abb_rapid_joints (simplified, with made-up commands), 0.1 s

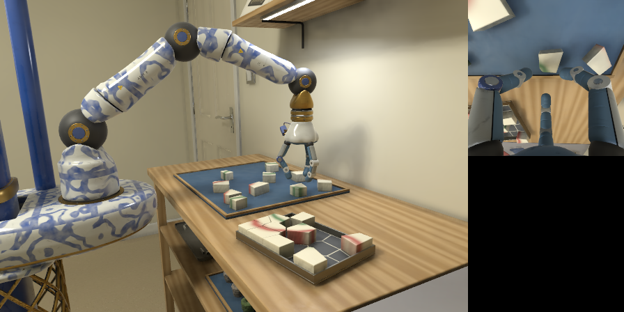R joints 12 46 -10 72 8 64 8, 596 -178 73, -2 0 -100, 86 -51 -2, 49, tips 0 -33 147, 28 16 146, -28 16 146. Torso joints 528. Base. Camera 64 -911 310, 40 89 -19, 91 -42 -4
MoveAbsJ [12.2,45.6,-10.4,71.8,7.8,64.4,7.6], v10, fine, tool0;
g_MoveTo 49.2;
Set_thumb [0.0,-32.6,146.5];
Set_index [28.3,16.0,146.1];
Set_middle [-28.4,16.3,146.3];
Set_torso [527.7];
Set_base [0.0,0.0,0.0];

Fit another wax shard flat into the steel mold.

MoveAbsJ [7.0,49.3,-8.7,64.7,6.7,67.0,9.3], v400, fine, tool0;
Set_thumb [0.0,-32.5,146.5];
Set_index [28.5,16.0,146.1];
Set_middle [-28.5,16.2,146.3];
Set_base [0.0,0.2,0.0];
